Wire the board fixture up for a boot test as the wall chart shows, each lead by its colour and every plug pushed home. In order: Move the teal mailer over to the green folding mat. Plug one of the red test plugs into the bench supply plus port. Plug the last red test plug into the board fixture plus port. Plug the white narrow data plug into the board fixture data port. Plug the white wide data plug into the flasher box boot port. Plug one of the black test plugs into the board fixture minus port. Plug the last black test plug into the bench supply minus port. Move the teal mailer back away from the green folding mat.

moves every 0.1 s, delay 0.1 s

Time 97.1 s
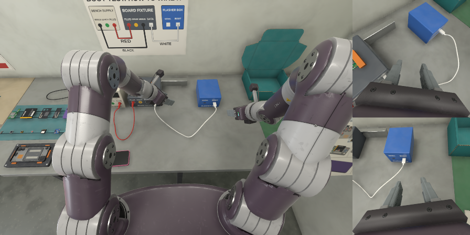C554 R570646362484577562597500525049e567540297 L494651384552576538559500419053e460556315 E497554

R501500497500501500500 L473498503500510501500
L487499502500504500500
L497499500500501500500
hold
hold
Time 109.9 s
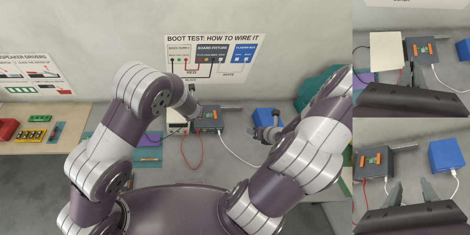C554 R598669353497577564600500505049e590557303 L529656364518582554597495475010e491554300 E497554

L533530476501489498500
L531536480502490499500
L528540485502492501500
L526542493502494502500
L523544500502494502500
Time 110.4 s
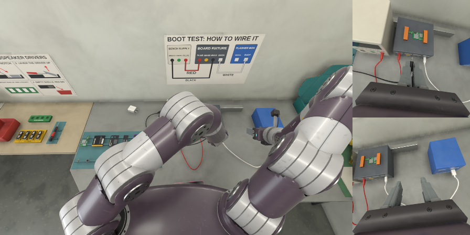C554 R598670353497577564600500505049e589558303 L547676352507581558600494496010e512571297 E497554

L518543510502495502500
L512538517502497503500
L506524518502499502500
L502512515
L500503509501500500500
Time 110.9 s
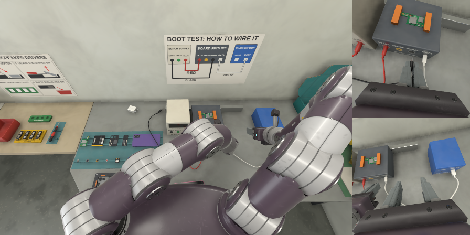C554 R598670353497577564600500505049e589558303 L556698358497579561600500504010e521598300 E497554

hold
hold
L499499500
hold
hold
L498498500
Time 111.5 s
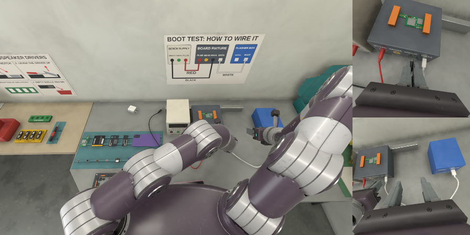C554 R598669353497577564600500505049e589558303 L556698360497579561600500504010e521599300 E497554

hold
L498499499
hold
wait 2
L498499498
L496500497500501500500
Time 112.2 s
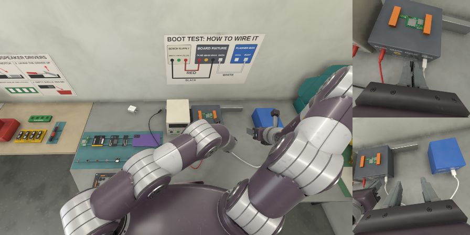C554 R598669353497577564600500505049e589558303 L556698360497579561600500504010e521599301 E497554

L495500497500502500500
L496500499500502499500
L497500501
L498499503
L498499505
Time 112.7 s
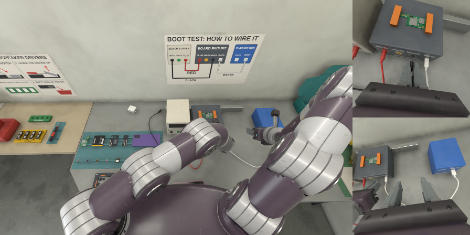C554 R598669353497577564600500505049e589558303 L554699360499579561600500502010e520598301 E497554

L499499505
L499498505501500500500
L499498505
L499498506
L499498506
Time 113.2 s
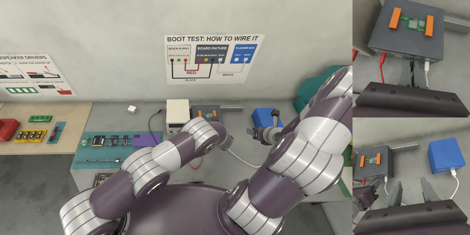C554 R598669353497577564600500505049e589558303 L554699363499579561600500502010e519599303 E497554

L499498507
L499498509
hold
hold
L499499500500500500500
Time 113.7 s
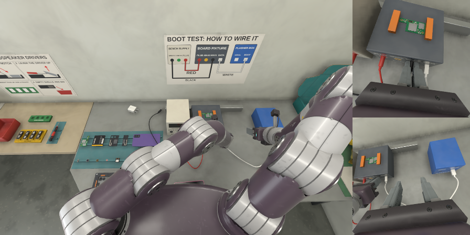C554 R598669353497577564600500505049e589558304 L554699365499580561600500502010e519600304 E497554

L499499500501500500500
hold
hold
hold
hold
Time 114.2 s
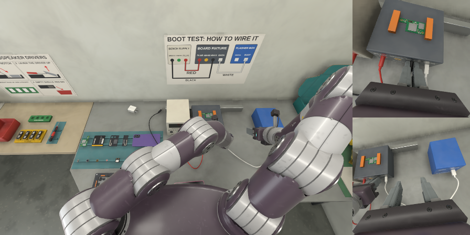C554 R598669353497577564600500505049e589558304 L554699365499579561600500501010e519600304 E497554

L499498499501500500500
L499498498
hold
hold
L499498498500500500515
L499498498500500500514
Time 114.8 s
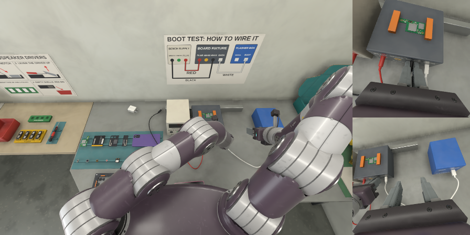C554 R598670353497577564600500505049e589558303 L554699364499579561600500501010e519599303 E497554

hold
hold
hold
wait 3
L499499498
hold
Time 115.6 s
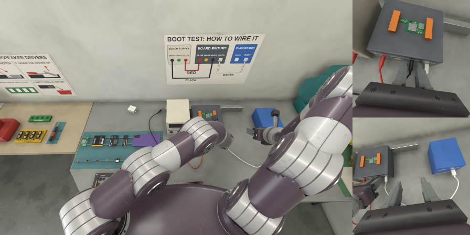C554 R598669353497577564600500505049e589558303 L554699364499579561600500501024e519599303 E497554

hold
hold
L499494495
L497487490501501501505
L489478484501504505500
L480471480501507508500
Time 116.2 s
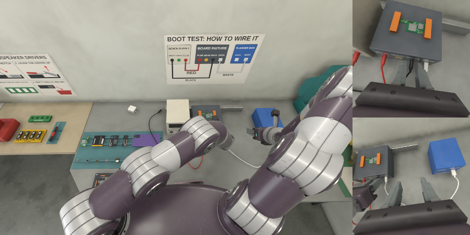C554 R598670353497577564600500505049e589558303 L554696362499579562600501501029e519596302 E497554

L467470484501510510500
L457472492501511511500
L451473500500510510500
L450475505499510508504
L450478508498510506500
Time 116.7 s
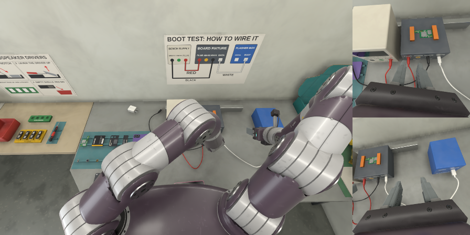C554 R598669353497577564600500505049e589558303 L536681356498577564597517483029e511575300 E497554

L449480510497510505500
L449482512496509502500
L449485513495509500505
L449488514494508499500
L454492514494507498500
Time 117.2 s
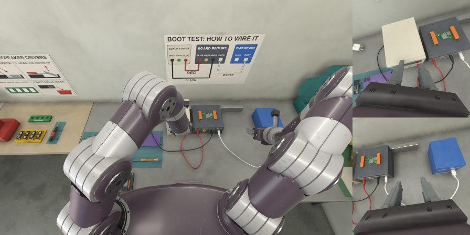C554 R598669353497577564600500505049e589558303 L509671363506581559591521463038e489561305 E497554

L471496509496504499500
Re500500501 L489498502e489502496
L499499499500500500500
L500499498
hold
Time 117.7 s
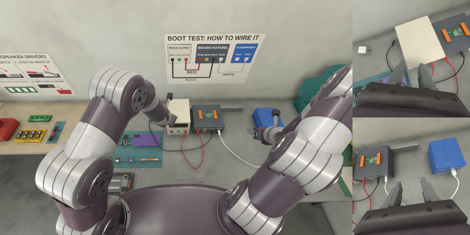C554 R598669353497577564600500505049e590557303 L497668367511584553588516456038e477559305 E497554

L496499501500500500505
L482501510498503498500
L466504520495506495503
Re500500500 L460510527494507495500
L462515534495507493500e464554495
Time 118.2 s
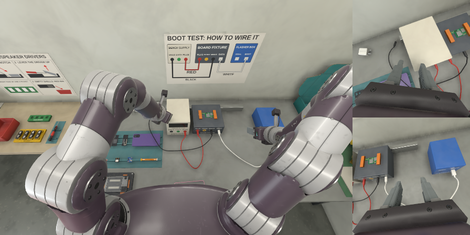C554 R598667353497577564600500505049e589556303 L490668372515585550587513452042e470561306 E497554

L467531542496508489500e461579494
L470542553497509486505e457604487
L470548569500510483500e454625490
L469564585502511480500
L471582603506512477500
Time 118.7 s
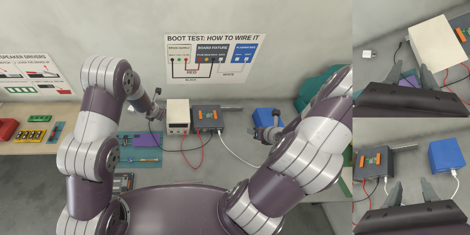C554 R598669353497577564600500505049e590557303 L484671376515586549585514450047e468560316 E497554

L479582589504512475503
L490560559501511475500
L497542537498510475500
L499530527
L498520519
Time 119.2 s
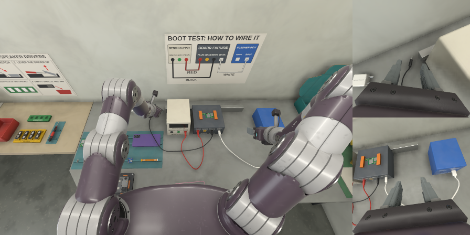C554 R598669352497577564600500505049e590557302 L480697404522573565584520449050e463594334 E497554

L497517517490511479500
L497518518
hold
hold
hold
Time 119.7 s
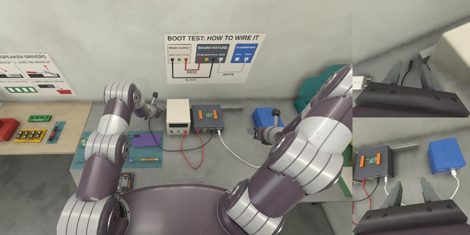C554 R598669353497577564600500505049e590557303 L480697405522572566584520450050e463594334 E497554

L499499499500500500500
hold
hold
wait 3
L498499499
L493499501500498502500
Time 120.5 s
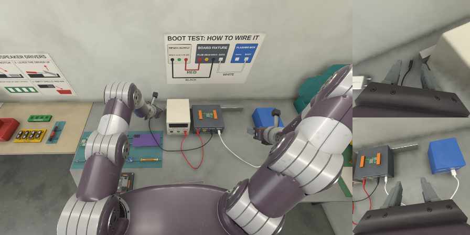C554 R598669353497577564600500505049e590557303 L479697405522572566584521450050e463594335 E497554

L485498503499496505500
L479497504498495507500
L474498503497494509500
L473499500495493509500
L475498497492494507500
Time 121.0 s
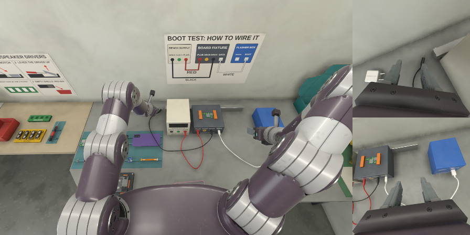C554 R598669353497577564600500505049e590557303 L469696407507576564585529456050e462593334 E497554

L480498493490495504500
L488497490490497501500
L498495490490500497500
L507493492492502492500
L515488495495504488500
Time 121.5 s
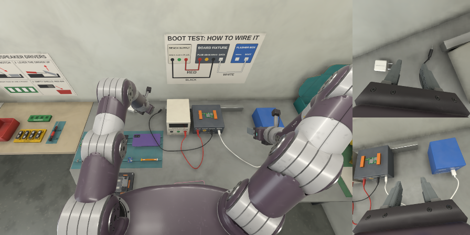C554 R598668353497577564600500505049e590557303 L464695403502587549587523456050e460589334 E497554

Re502499503 L521483499500507484500e491503485
L526475507505509483500e492491498
Re507497509 L524475509507508485500e494490502
Re506499507 L519473511509506487500e495491501
L515477509509505490500
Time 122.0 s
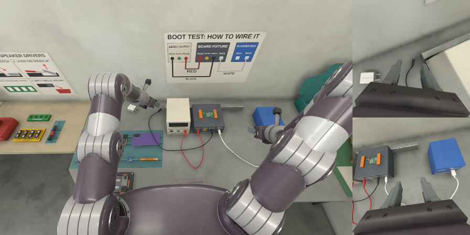C554 R598667353497577564600500505049e590555304 L476683406530581551584503446050e457583332 E497554

Re500500501 L510480508507504493500e497497499
L505487505505502495500
Re494502494 L502494502e499523477
Le500523478
Le500523478
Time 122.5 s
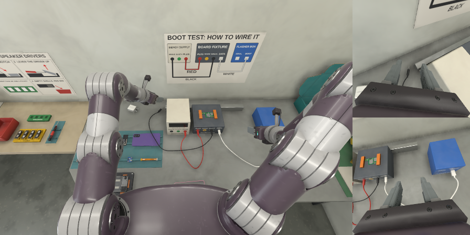C554 R598668353497577564600500505049e590556303 L480676410540572556581500442050e456582331 E497554

Le500522478
hold
hold
L500506498
L499515498
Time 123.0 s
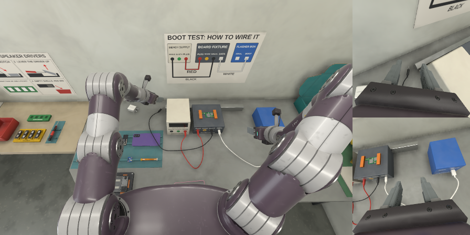C554 R598668353497577564600500505049e590556303 L480676410540572556581500442050e456582331 E497554

L499525498
L499532499
L500536499
L500534499
L500526498
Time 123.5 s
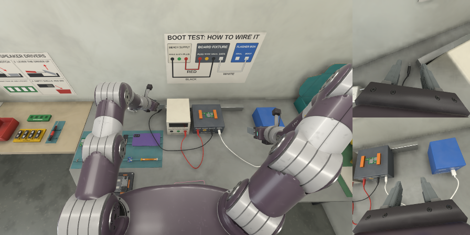C554 R598668353497577564600500505049e590556303 L480693409540573556581500442050e456594335 E497554

L499518498501500499500
L499509499
hold
hold
hold
L500500499500500500470
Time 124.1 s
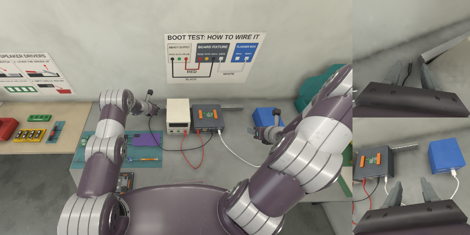C554 R598668353497577564600500505049e590556303 L480700409541572556581500442050e456603336 E497554

L500502500
L500504501500500501500
L499504500
L499504499
L500505499
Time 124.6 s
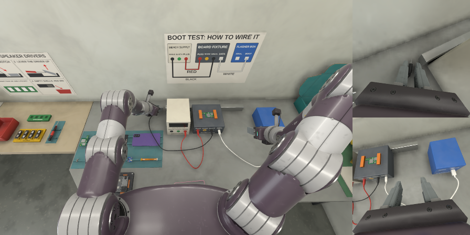C554 R598668353497577564600500505049e590556303 L481702410540572556581500442020e456604336 E497554

L500504499
L499503499
L499504499
L499504499
L500502499
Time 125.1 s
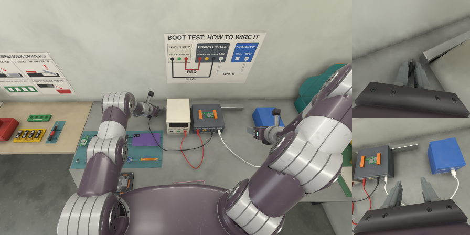C554 R598668353497577564600500505049e590556303 L481705410540572556581500442020e456607336 E497554

L500502499
L499499499
hold
hold
L500499499
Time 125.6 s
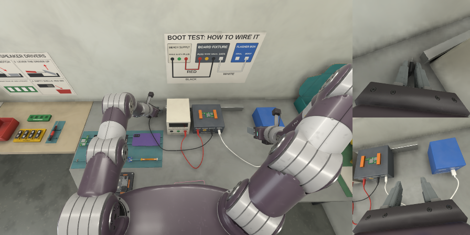C554 R598668353497577564600500505049e590556303 L480705410540572556581500442020e456608336 E497554

hold
hold
L500499499500500500480
hold
hold
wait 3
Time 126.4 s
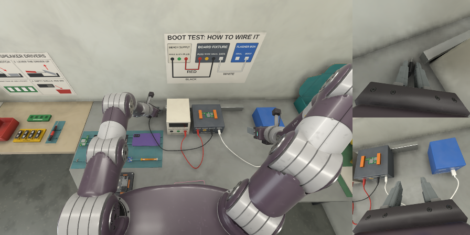C554 R598668353497577564600500505049e590556303 L481705410540572556581500442010e456608336 E497554

hold
hold
R498492498498505502500 L499494499
R495484497496511504500 L499486499
R490474495493518505500 L498473498
R486466493491523507500 L496461497
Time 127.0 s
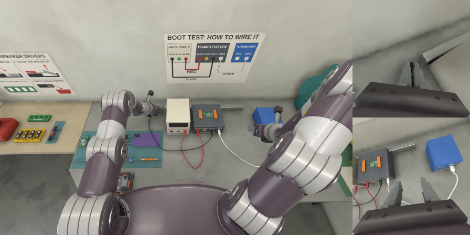C554 R596661352503580559599505488049e582549300 L480699410540572556581501442010e456602336 E497554

R482463491492527508500 L494454495
R480464491493528506500 L493451494
R481469492494524503500 L494457492500500500500
R483476492495520501500 L495466491
R483480492495518501500 L496469492
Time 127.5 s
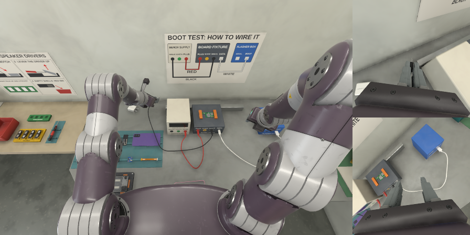C554 R587644348518587545582511444049e562536285 L477676407540572557582501442010e454580331 E497554

R478479490493521497500 L496463489
R476474488492525493500e479503482 L496456484
R474474488490526491500e485493504 L497453480e499477490
R473479488488525489500e486493521 L499453477499500499500e500461472
R471486487486524488500 L500455475
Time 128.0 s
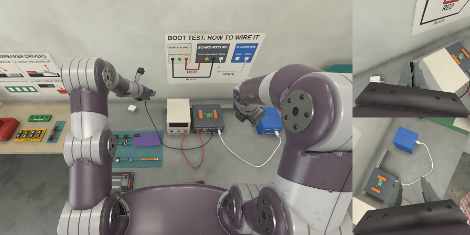C554 R575632343540589521554495416049e552537277 L476656400540572557582501442010e454564323 E497554

R469490485484523488500 L501455472500500500500
R468495483481522490500 L502458468
R468498483480521491500 L502459465499500500500
R474501486482516493500 L502462463
R481503490487511496500 L502466461
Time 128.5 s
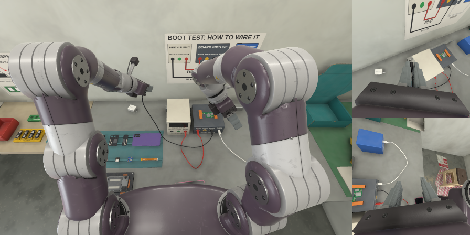C554 R558629334557578473512460409049e542542295 L476632384539571558582501443010e455544303 E497554

R489502494492507498500 L502469457
R497501496 L502472455
L502475454499500500500
L502477454
L501482461
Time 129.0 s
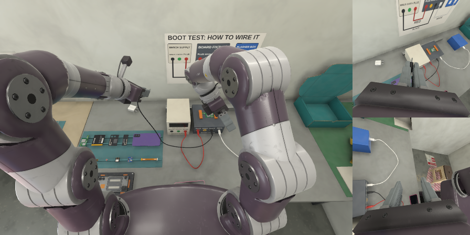C554 R554630332556573461503451413049e538547303 L477616360539571558583501444010e456532276 E497554

L500489473
L500495485
hold
hold
hold
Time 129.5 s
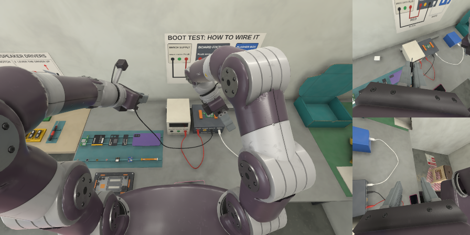C554 R554630333556573461503451413049e538547303 L477612350539572557582500443010e456529262 E497554

hold
hold
L501498498
hold
L501499499
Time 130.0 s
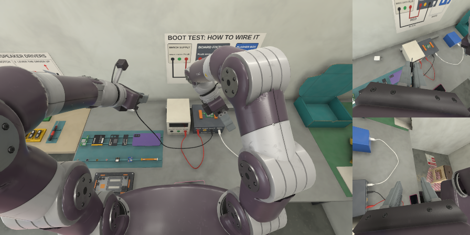C554 R554630333556573461503451413049e538547303 L477612350539572557582500443010e456529262 E497554

L501499499
hold
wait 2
B498499500
B490493500
B477485500
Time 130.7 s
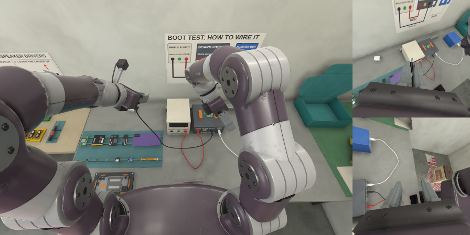C554 R554630333556573461503451413049e538547303 L477612350539572557582500443010e457529261 E497554

B466478500
B462475499
R504499495 B465476499
B475483500
B488492500
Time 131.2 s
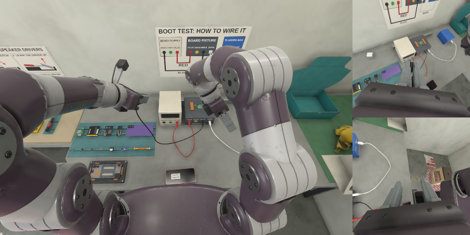C554 R554630333556573461504451413049e537547305 L477611351539572558582501443010e455529263 E497554

B497492500
B499483500
B498470499
B496458499
B495449499
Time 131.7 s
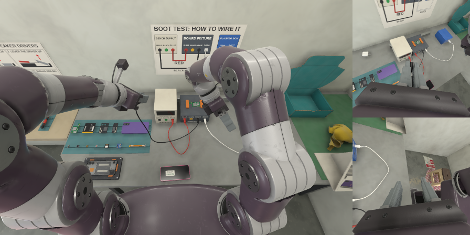C554 R556630332557572461503450413049e542547302 L478613350540572557582499443010e460529261 E497554

B494443499
B494439499
B495440499
B495443499
B495449499
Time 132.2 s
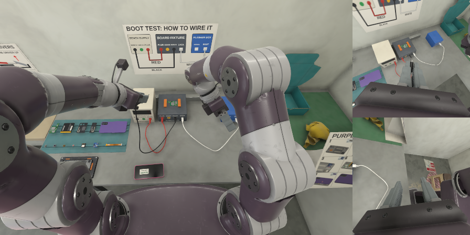C554 R554630332556573461503451413049e538547303 L477612350539572557582500443010e456529262 E497554

B496458499
B497469499
B498482500
hold
hold
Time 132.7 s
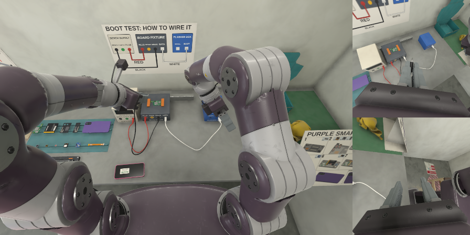C554 R553630332556573461504451413049e536547303 L476612350539572557582500443010e454529262 E497554

hold
hold
hold
hold
hold
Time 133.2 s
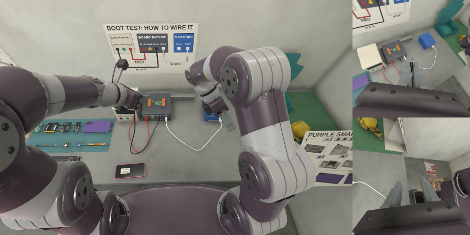C554 R554630332556573461503451413049e538547303 L477612350539572557582500443010e456529262 E497554

hold
hold
hold
hold
L495507499500498500500
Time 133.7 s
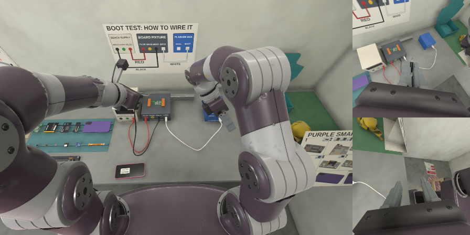C554 R554630332556573461503451413049e538547303 L477612350539572557582500443010e457529262 E497554

L487517500499496499500
L478529501499494498500
L471539501498492497500
L469543502498490497500e486511539
L468545503499490497500
